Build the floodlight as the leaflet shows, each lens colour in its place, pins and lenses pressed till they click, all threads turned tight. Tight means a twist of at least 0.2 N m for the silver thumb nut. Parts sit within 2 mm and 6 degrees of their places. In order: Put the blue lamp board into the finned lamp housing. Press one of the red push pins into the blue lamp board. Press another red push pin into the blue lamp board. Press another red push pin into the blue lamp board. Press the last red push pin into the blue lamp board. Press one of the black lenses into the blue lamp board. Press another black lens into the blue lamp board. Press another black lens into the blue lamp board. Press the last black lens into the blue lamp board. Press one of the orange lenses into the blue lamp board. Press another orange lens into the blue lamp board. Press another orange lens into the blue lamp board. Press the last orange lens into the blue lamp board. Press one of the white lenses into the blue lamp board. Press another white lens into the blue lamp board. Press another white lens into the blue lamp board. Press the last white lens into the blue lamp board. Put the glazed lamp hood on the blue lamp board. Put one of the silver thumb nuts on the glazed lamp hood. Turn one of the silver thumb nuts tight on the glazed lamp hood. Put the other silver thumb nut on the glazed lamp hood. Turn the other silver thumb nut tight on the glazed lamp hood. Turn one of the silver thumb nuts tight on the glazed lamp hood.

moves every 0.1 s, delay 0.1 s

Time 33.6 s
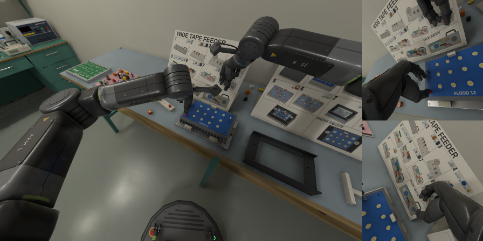C550 R546582363502600495502505600031t515523624i523570625m506570626r490540566l479539559e602538285 L505598344499600502483502402031t515476624i523431626m506431625r490460566l479461559e423565308 E504542

L499491499
L496487500t500499500e497490500
L487485505t499503500
L477485513
L464487522
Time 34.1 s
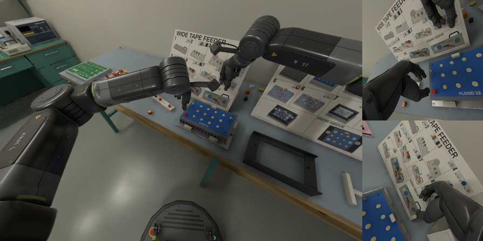C551 R546582362501600495502505600031t515523624i523570625m506570626r490540566l479539559e602537284 L502593345499600503483503402029t516474624i523430626m506430625r490460566l479461559e421562307 E504542

R495500499500499500500 L456489527
R485502499500498500500 L452489530499501500500
R473504499500497500500 L452489530
R462505499501495500500 L451490530e473496487
R455506498501494501500e475499515 L450491530e476495487
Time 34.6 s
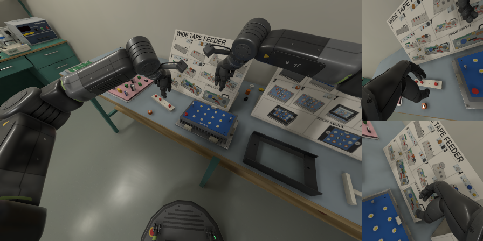C551 R539584362502600495499505600031t515523624i523570625m506570626r490540566l479539559e599538286 L480588359499600502482502402031t515476624i523430626m506430625r490460566l479461559e407560302 E504542

R451507498501494501500 L450491531500501500500
R450507499501494500500 L452490530
R449509498501493500500 L454491529
R450509498501493501500 L460492526
R451510498501493501500 L467493520500500500500
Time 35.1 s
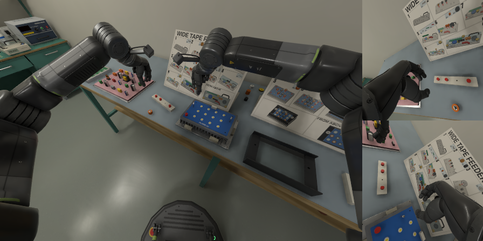C551 R514588362502600497488503599031t515523624i523570625m506570626r490540566l479539559e585538294 L455584375499600501481501402031t515476624i523430626m506430625r490460566l479461559e398559297 E504542

R451512499502493501500 L478494513
R452515498502493501500 L490497506
R456519498501493501500
R463524498501493501500
R473526499501494501500
